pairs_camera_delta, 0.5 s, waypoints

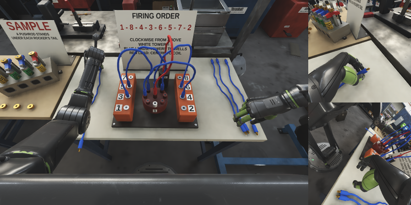R 353 75 492, 0 54 84, -100 1 0, 40, tips 15 19 124, 24 75 126, 6 75 125, -10 40 66, -21 39 60. L -328 -211 773, 16 5 99, 99 -1 -16, 9, tips 15 -34 124, 24 -57 126, 6 -58 125, -10 -43 56, -22 -41 51. Base. Head 0 57. Camera 1428, 0 -54 -84

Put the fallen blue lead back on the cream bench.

R: position x=+0 y=+0 z=+1 rotation rx=+0.0 ry=+0.0 rz=+0.0 grip=+1 thumb thumb_x=+0 thumb_y=-1 thumb_z=+0 index index_x=+0 index_y=+0 index_z=+0 middle middle_x=+0 middle_y=+0 middle_z=+0 ring ring_x=+0 ring_y=+1 ring_z=-1 little little_x=+0 little_y=+0 little_z=+0 | L: position x=+0 y=+0 z=+0 rotation rx=+0.4 ry=+0.0 rz=+0.2 grip=+29 thumb thumb_x=+0 thumb_y=+16 thumb_z=+0 index index_x=-1 index_y=-19 index_z=-1 middle middle_x=+0 middle_y=-17 middle_z=+0 ring ring_x=+0 ring_y=+0 ring_z=+4 little little_x=+0 little_y=+1 little_z=+4 | base forward=+1 left=+0 turn_left=+0.0 | head pan=-0.3 tilt=+0.0
